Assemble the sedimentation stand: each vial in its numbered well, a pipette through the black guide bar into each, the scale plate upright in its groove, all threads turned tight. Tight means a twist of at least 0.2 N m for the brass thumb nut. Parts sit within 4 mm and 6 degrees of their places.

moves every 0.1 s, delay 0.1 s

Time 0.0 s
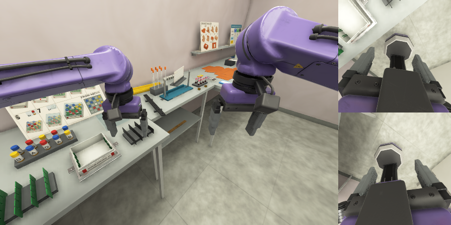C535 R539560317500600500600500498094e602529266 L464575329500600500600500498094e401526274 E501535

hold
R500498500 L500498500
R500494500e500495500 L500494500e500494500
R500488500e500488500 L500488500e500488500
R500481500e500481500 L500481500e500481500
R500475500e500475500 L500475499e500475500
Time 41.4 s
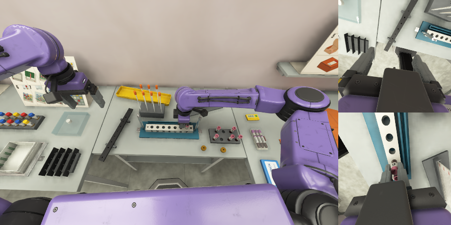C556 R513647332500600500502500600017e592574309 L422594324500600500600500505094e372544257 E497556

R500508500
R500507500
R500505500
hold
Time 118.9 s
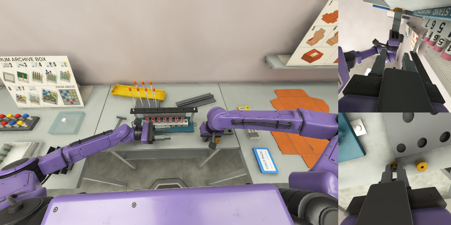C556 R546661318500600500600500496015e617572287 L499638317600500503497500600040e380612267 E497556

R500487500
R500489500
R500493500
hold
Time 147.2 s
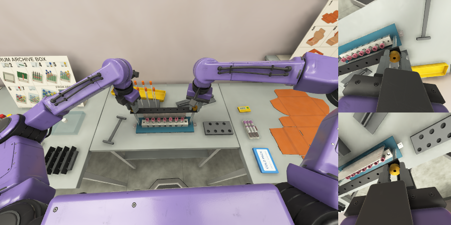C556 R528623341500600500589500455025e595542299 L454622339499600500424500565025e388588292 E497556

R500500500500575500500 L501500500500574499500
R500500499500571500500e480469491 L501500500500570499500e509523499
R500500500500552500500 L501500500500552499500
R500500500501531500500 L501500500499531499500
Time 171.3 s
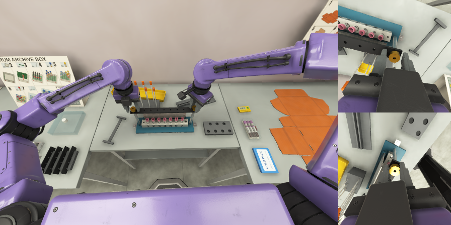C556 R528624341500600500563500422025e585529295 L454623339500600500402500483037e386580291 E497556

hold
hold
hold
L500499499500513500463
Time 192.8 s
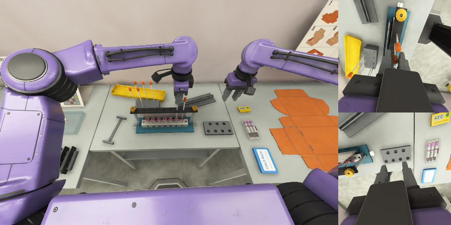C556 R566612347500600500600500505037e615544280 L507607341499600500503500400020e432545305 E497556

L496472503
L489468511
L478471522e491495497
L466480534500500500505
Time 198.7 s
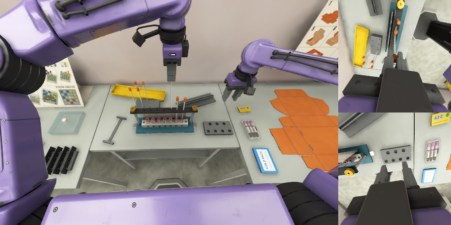C556 R566612347500600500600500505037e615544280 L499576341500600500502500400011e427532297 E497556

L497500499
L497502499
L497504499
L499506500
L499507500
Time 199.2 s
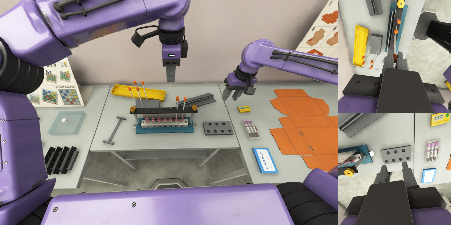C556 R566612347500600500600500505037e615544280 L498577340500600500502500400011e426532297 E497556

L500507500
L500507500
L500505500
hold
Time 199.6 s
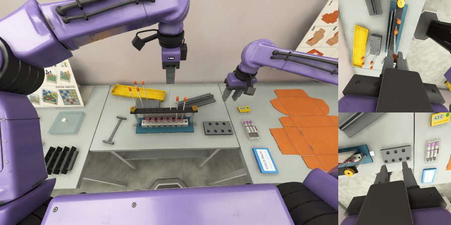C556 R566612347500600500600500505037e615544280 L498579340500600500502500400011e426533298 E497556

hold
hold
hold
L500506500
L501513500e499508505
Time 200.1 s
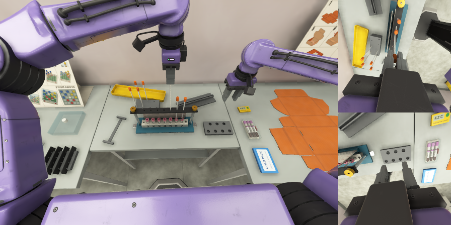C556 R566612347500600500600500505037e615544280 L498579340500600500502500400011e426533298 E497556

L501527500500500501500e498513508
L502539500e498518511
L502547500499500502500e498520511
L502550500e498521511
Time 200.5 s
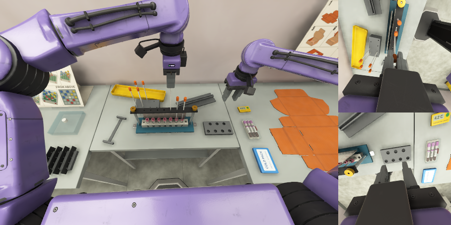C556 R566612347500600500600500505037e615544280 L498587341499600500503500400011e425538301 E497556

L501547500e497520510
L500541499e497518509
L500533499
L499525499
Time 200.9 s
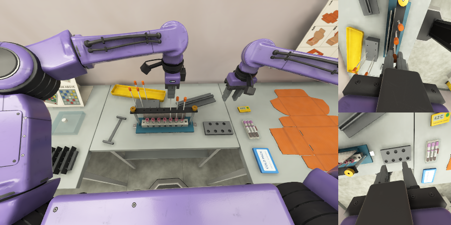C556 R566612347500600500600500505037e615544280 L499602340498600499502499400011e425543303 E497556

L500516500
L500509500
hold
hold
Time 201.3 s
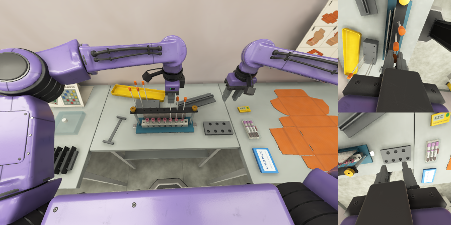C556 R566612347500600500600500505037e615544280 L499607341498600499502499400011e425545304 E497556

hold
hold
L500500500500500500510
L500500500500500500509
hold
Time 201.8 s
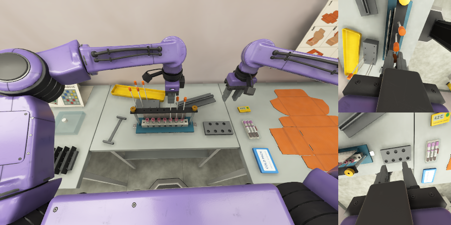C556 R566612347500600500600500505037e615544280 L499607341498600499502499400011e424545304 E497556

hold
hold
hold
hold
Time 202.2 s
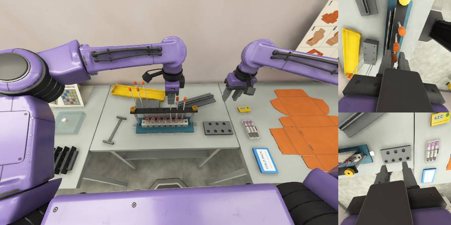C556 R566612347500600500600500505037e615544280 L499607341498600499502499400020e425545304 E497556

hold
L500497500
L500490500
L497480501
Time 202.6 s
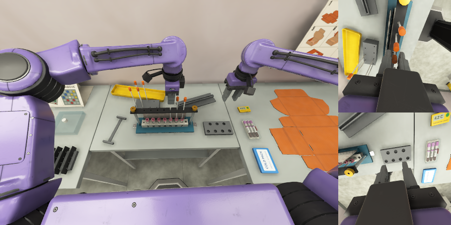C556 R566612347500600500600500505037e615544280 L499606341498600499502499400020e425545304 E497556

L493470503
L482468510e489490493
L466472519e479496493
L450483529500499499505e470504495
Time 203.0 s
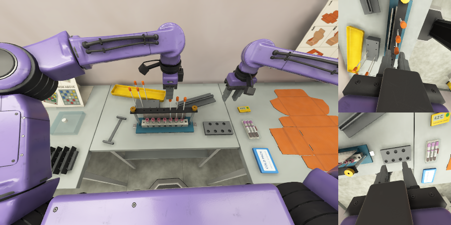C556 R566612347500600500600500505037e614544280 L494598343498600500502500400020e422542302 E497556

L439494535e465510495
L434503538e464514495
L432507538500500500500e467515495
L435512537e471518496
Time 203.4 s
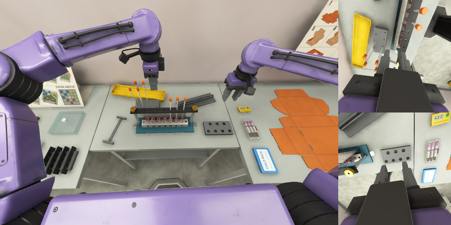C556 R566612347500600500600500505037e615544280 L476596354500600499503499400025e412545300 E497556

L441517533
L453524526
L468528518501500500500
L482526510
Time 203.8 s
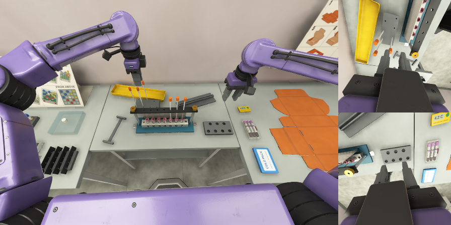C556 R566611347500600500600500505037e615544280 L460602363500600500503500400025e405550300 E497556

L492519505
L497511502
L500506500500500500500
hold
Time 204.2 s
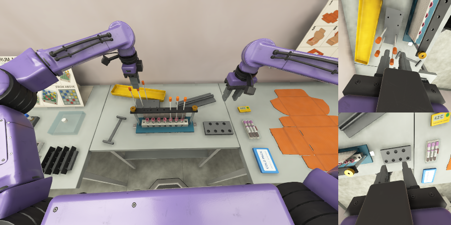C556 R566611347500600500600500505037e615544280 L458607364500600500503500400025e404553300 E497556

hold
L500500500
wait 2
L500506498
L500512497
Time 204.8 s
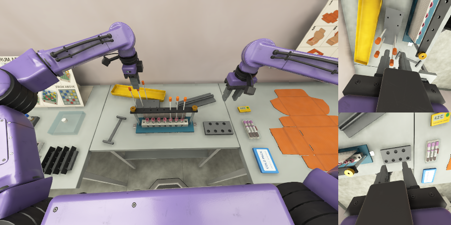C556 R566611347500600500600500505037e615544280 L458608364500600500503500400025e404553300 E497556

L500520497e495511501
L500522498
L500519499
L500513500
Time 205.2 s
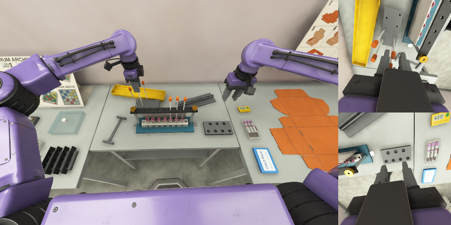C556 R566612347500600500600500505037e615544280 L458614363500600500503500400025e403556301 E497556

L500506500
hold
hold
L500500500500500500483
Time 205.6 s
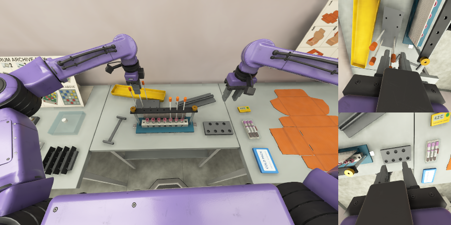C556 R566612347500600500600500505037e615544280 L458616363500600500503500400025e402557301 E497556

hold
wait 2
L500499500
L500494500
L499486500
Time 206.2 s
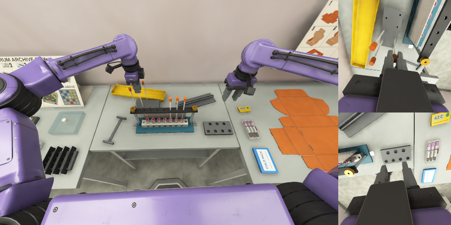C556 R566612347500600500600500505037e615544280 L458616364500600500503500400011e402557301 E497556

L499471500
L501457499e504482496
L506445495e507476495
L514440490e510473494
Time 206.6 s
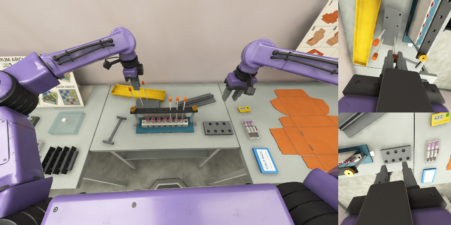C556 R566612347500600500600500505037e615544280 L458607363500600500503500400011e403552300 E497556

L525442482
L535445475
L543450470
L547453466
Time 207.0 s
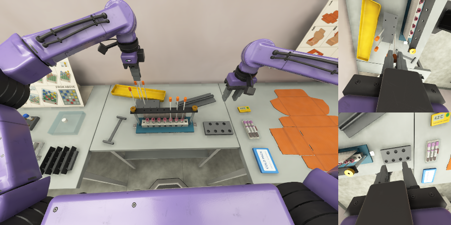C556 R566612347500600500600500505037e615544280 L465589358500600500503500400011e408542298 E497556

L549456465e526471493
L548459465e528474493
L545467467
L540476471
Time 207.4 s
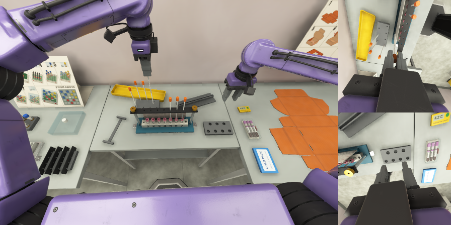C556 R566612347500600500600500505037e615544280 L480576348500600500503500400011e417533296 E497556

L531491478
L522505484
L512513491
L506514496
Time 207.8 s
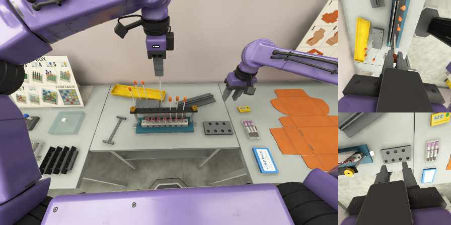C556 R566611347500600500600500505037e614544280 L490573341500600500503500400011e421530295 E497556

L502510499
hold
hold
hold
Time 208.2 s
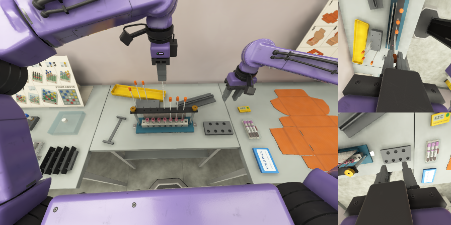C556 R566611347500600500600500505037e615544280 L491576340500600500503500400011e421531295 E497556

hold
L499500500
L498501499
L498502499
L498504499
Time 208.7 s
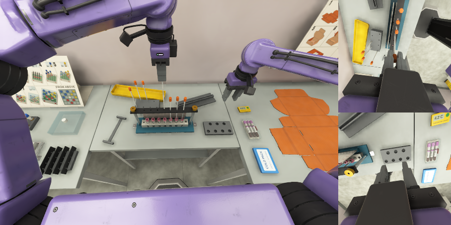C556 R566611347500600500600500505037e615544280 L490576340500600500503500400011e421531295 E497556

L499505500
L499506500
L500506500
L500507500
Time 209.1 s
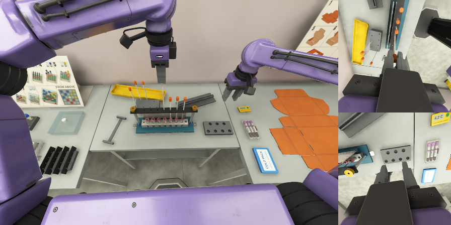C556 R566611347500600500600500505037e615544280 L490578340500600500503500400011e420532296 E497556

hold
L500504500
hold
hold
